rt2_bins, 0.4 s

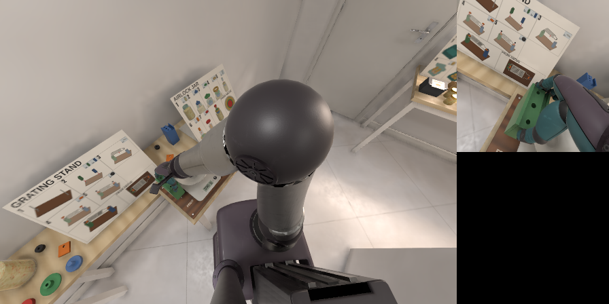R 264 372 174, -17 15 -97, 66 75 0, 82, tips 15 2 124, 21 103 125, 4 95 126, -12 95 122, -28 96 107. Base. Camera 10 148 778, 53 -6 -84, -10 -99 0

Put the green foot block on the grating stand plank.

0 129 128 101 128 127 128 76 128 128 128 128 128 128 128 128 128 128 128 128 128 128 128 128 128 128
